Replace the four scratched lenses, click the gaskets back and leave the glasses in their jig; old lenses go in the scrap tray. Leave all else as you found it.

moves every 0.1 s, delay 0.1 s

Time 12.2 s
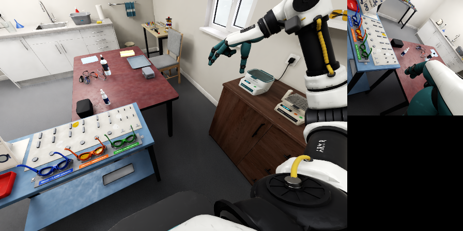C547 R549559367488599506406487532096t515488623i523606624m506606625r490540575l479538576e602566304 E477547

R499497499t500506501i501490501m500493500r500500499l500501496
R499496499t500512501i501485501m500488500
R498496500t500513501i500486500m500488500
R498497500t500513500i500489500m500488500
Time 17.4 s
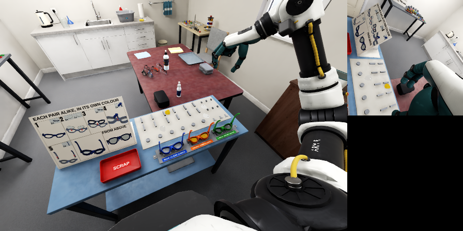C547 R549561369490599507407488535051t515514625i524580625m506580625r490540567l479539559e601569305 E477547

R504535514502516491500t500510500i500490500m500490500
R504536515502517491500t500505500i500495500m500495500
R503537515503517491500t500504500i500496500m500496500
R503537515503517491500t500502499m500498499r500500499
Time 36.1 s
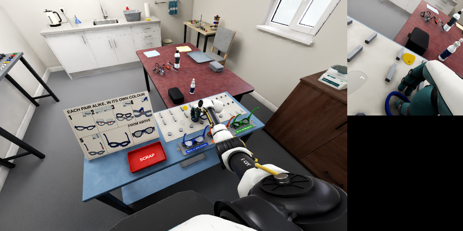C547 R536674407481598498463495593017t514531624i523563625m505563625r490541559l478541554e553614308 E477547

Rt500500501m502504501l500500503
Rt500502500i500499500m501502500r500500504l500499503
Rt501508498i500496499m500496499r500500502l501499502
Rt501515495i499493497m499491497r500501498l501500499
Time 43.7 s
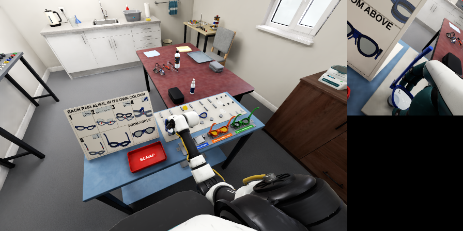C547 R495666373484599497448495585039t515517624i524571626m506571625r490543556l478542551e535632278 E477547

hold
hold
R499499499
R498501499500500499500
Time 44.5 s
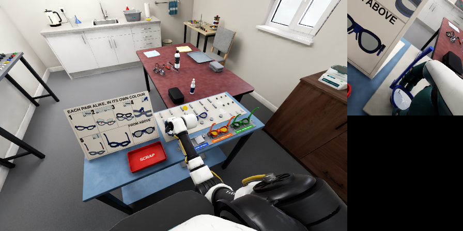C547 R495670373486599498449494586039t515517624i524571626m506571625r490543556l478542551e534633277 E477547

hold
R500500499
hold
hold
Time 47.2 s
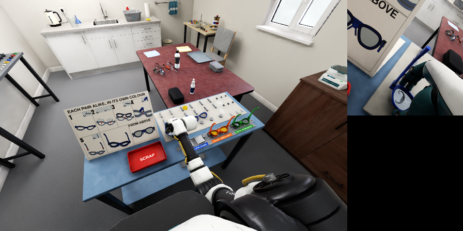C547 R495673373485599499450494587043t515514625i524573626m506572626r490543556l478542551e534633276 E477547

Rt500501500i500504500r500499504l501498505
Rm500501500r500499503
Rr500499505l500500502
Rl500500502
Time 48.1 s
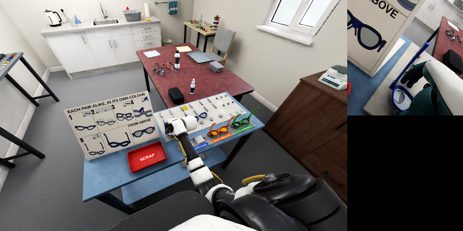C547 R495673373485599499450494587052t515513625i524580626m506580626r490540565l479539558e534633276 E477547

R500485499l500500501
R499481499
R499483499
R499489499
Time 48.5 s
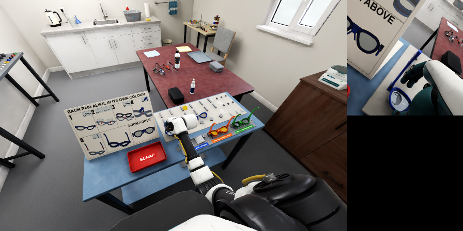C547 R495669373485599499450494587052t515513625i524580626m506580626r490540566l478539559e534633277 E477547

hold
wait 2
Ri500501500m500499499
Rt500494501i498507501m499489495
Rt500485501i495517501m499474480
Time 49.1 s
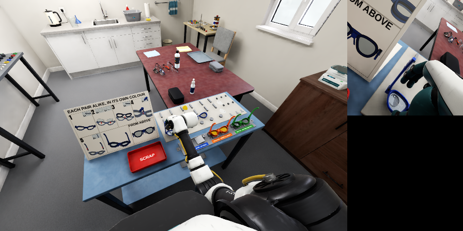C547 R495667373485599499450494587052t515513625i524580626m506580625r490540566l478539559e534632277 E477547

Rt500479499i494522498m500468462
Rt500481497i494517496m501477458
Ri496509497m501490471
hold
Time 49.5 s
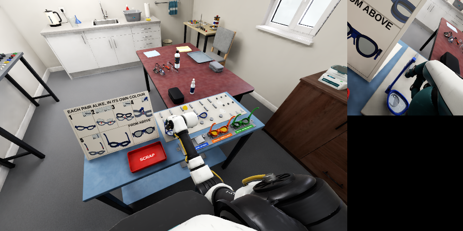C547 R495667373485599499450494587066t515493624i518602625m505546588r490540566l478539559e534632277 E477547

Rt500498500m500499495
Rm500500498
Rt500513502i499493502
Rt500517500i499488502
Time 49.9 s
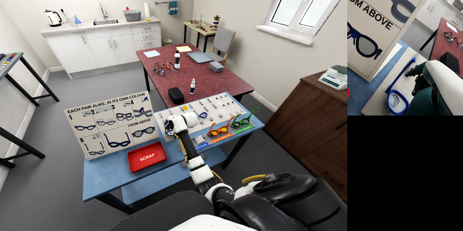C547 R495667373485599499450494587072t515488623i516606624m506543574r490540566l478539559e534632277 E477547

R500499499499501500500i500486501
R500500500499502501500t500509493i500488495
R501501500t501510487i500489489
R501501499499501501500t501510485i501488483
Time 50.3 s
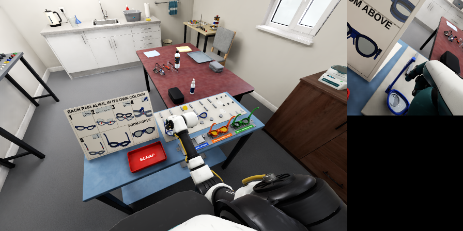C547 R495667373485599498451494587048t515504623i515592625m506543574r490540566l478539559e534632277 E477547

R501501499499501501500t501512488i501490487
R500501499499502502500t501512494i501490493
R500501500499502502500i501490499
R501501500498503501500t501503500i501495500
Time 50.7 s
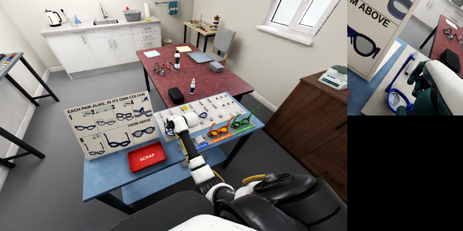C547 R495668373483599497453495588027t516518607i516576608m506543574r490540566l478539559e535632277 E477547

R502501500498503501500i501495500
R501502499498502502500t500499500
R501503499498502502500t500502500
R501502499498502502500t500501500
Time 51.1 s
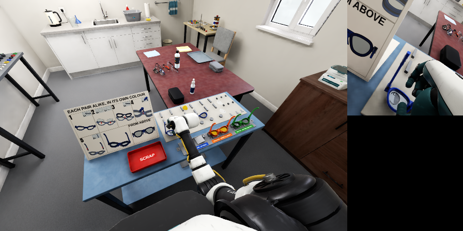C547 R496669373480598495456496590017t517523607i517568608m506543574r490540566l478539559e536632278 E477547

R501501500499502501500t500503499i500497499m500500499
R501501500499502501500t500501500i499500500m501500500
R501501499499502501500t500502500i500501500m500500501
R501500499499502501500m500500501
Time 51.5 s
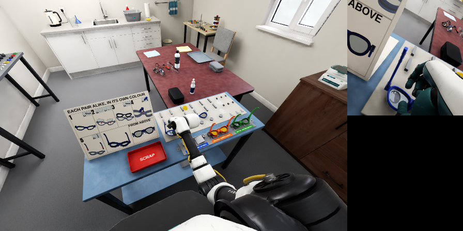C547 R496670373478597493459497591013t517526606i517566607m506543574r490540566l478539559e536632278 E477547

R501500499499502501500
R500500500499501501500
hold
R500499499500501501500
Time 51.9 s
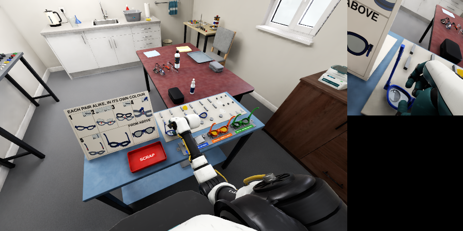C547 R497671373476597492461498592013t517527606i518567608m506543575r490540566l478539559e537632278 E477547

R500500499
hold
hold
hold
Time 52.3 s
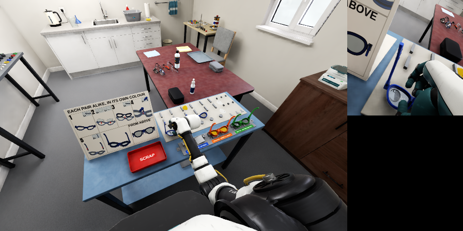C547 R497672373475597492462498593013t517527606i518567608m506543575r490540566l478539559e538632278 E477547

R499503499499500500500
R499507499
R499507499
R499502499
hold
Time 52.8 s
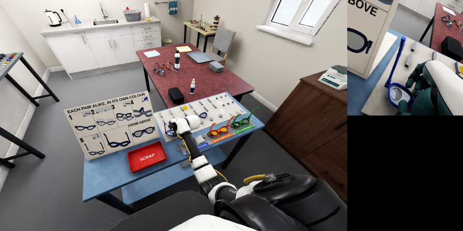C547 R497674373475596491462499593013t517527606i518567608m506543575r490540566l478539559e537632278 E477547

hold
R499500499
R499502499
R499504499
R499504499
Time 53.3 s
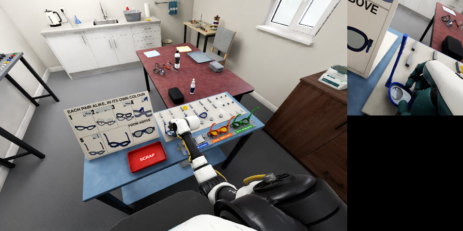C547 R497675373475597491462499593013t517527606i518567608m506543575r490540566l478539559e537632278 E477547

R500505499
R500505499
R500505499
hold
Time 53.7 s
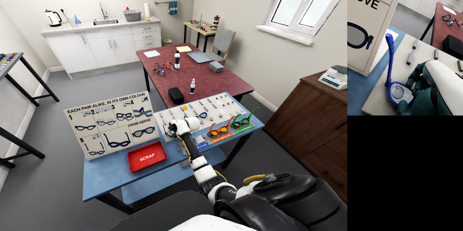C547 R497677374475596491462499593013t517527606i518567607m506543575r490540566l478539559e537632278 E477547

Rt500499500i499500501
R499499499
Rt500499501
hold
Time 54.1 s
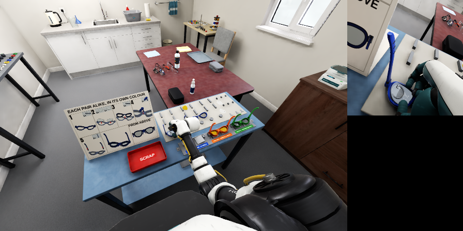C547 R497677374475596491462498593013t517527606i517567607m506543575r490540566l478539559e537632278 E477547

hold
Ri499501501
hold
R499499499
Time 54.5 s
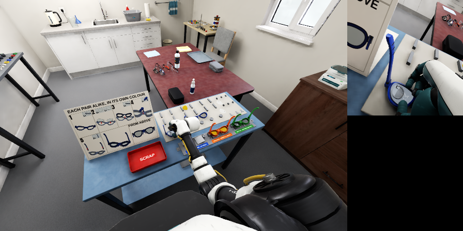C547 R497677374475597491462499593013t517527606i517567608m506543574r490540566l478539559e537632278 E477547

R499498499
R499498498
R498498498
R498498498501500499500t499491501i499509500
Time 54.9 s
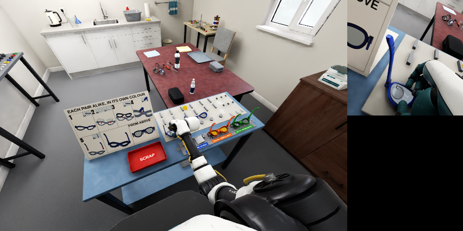C547 R497676373475597491462499593014t517527607i517567608m506543574r490540566l478539559e537632278 E477547

R498499498t498489501i498511499
Ri499510499
Rt500498499i500502499
Rt500502499i500498500
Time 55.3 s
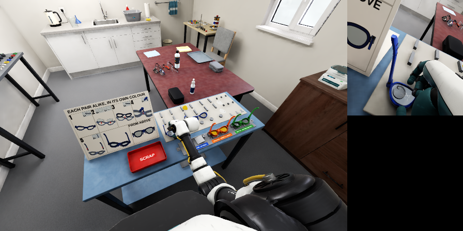C547 R496677373476597492462498592028t516517608i516577608m506543575r490540566l478539559e536633277 E477547

R500500500
Ri500498500
R499500499
R499499499
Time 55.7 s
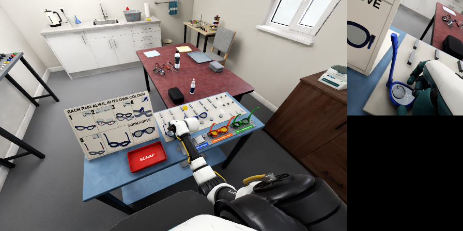C547 R496677373476597492462498593026t516519607i516576608m506543575r490540566l478539559e536633277 E477547

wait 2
Rt501504500i501495500
hold
Ri501495500
Rt500501499i500498499m500500499
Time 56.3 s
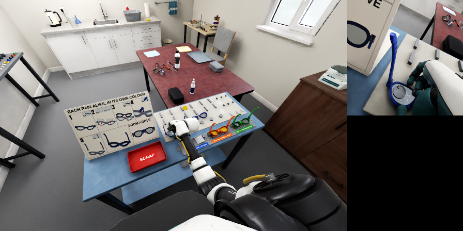C547 R496677373476597492462498593024t516520607i517573608m506543575r490540566l478539559e536633277 E477547

Rt500503498i500496498m500500497r500500497l501501498
hold
R500499499t500505499i500495499m500500497r500500497l501500497
Ri501495499m500500497r500500497l500500498
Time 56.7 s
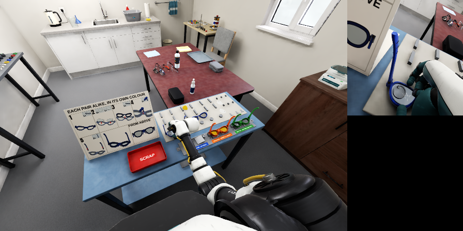C547 R496677373476597492462498593024t516520607i516573608m506543572r490540564l479540558e536633277 E477547

hold
R499499499m500500497r500500497l500500498
hold
R499499499m500500497r500501497l501501498
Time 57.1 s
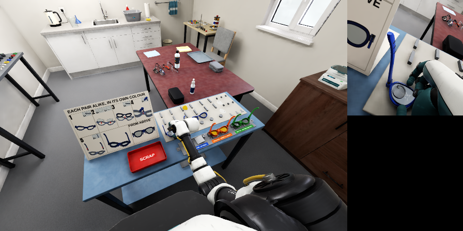C547 R497677373476597492462498593024t516520607i517573608m506544569r490540561l479540555e536633277 E477547

hold
hold
R499498499t501506499i501493498m500501498r500501499l500501499
R499497499t500509497i501490496m500501499
R499496499t501512496i502488495m500501498r500501499l500500499
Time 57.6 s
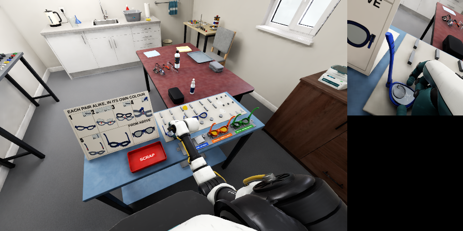C547 R496677373476597492462498593024t516520607i517573608m506544565r490541558l479541553e536633277 E477547

R500495499t500509498i501491497m500500499l500500499
Rt500503499i501497499m500499500l500499500
Rt499491502i498511503m500499505r500499504l500499503
Rt500491502m500499507
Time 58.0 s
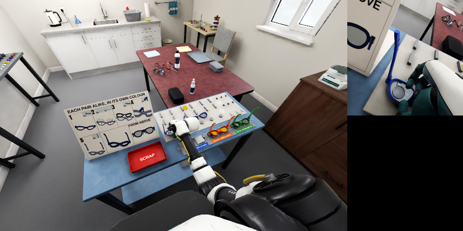C547 R497676373476597492462498593012t516528605i518565605m506544564r490542557l478541552e537633277 E477547

Rm500500506
Rt500498500m500500505r500500502l500500502
Rr500500502
R499499499m500500502l500500502
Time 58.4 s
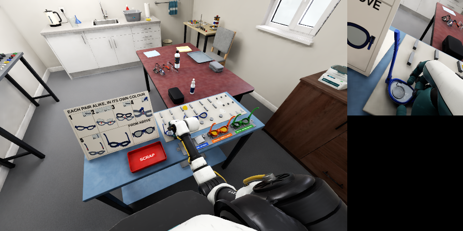C547 R497676373476597492462498593025t516519607i516575608m506543572r490541562l478540556e537633277 E477547

R499501499m500500501r500500502
Rm500500501r500500502l500500502
hold
Rr500500502
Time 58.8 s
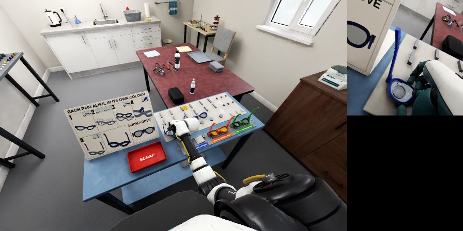C547 R496677373476597492462498592025t516519606i516575608m506543574r490541564l478540558e536633277 E477547

Rr500499502l501499501
Rl501499501
Rt501505500i501495500
hold
Ri501495500
Ri500496500
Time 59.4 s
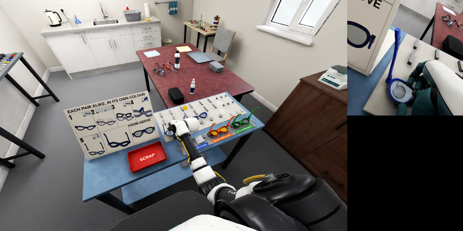C547 R496677373476597492462498593020t517522606i517572608m506543574r490540566l479539559e536633277 E477547

hold
Rt499497500
Rt500500499i501497499m500500498r500500498l500500499
Rt500502499i501496498m500500497r500500497l500500497
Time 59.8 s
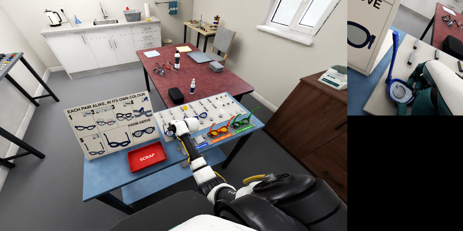C547 R496677373476597492462498593019t517522607i517568608m506543574r490540566l479539559e536633277 E477547

Rt500504499i501496499m500500497
R499499499i501495499m500500497r500500497l501500497
Rm500500497r500500497
R499500500m500500497l501501498
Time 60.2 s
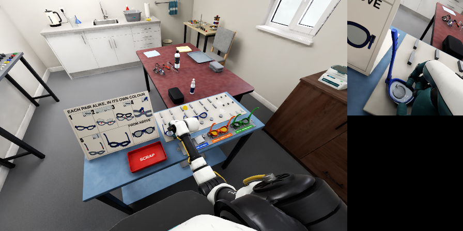C547 R496677373476597492462498593018t517523607i517569608m506543570r491540563l479539556e536633277 E477547

Rm500500497r500500497l500500498
hold
Rm500500497r499501498l500501498
hold
hold
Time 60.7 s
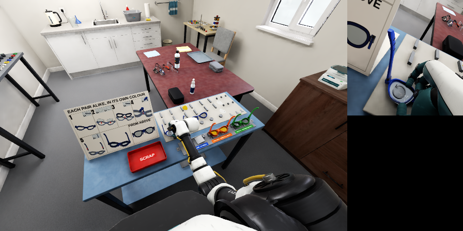C547 R496677373476597492462498593018t517523607i518568608m506543566r490540559l479540553e536633277 E477547

R499498500m500501499r500501499
R498496501
R497493502
R497491502
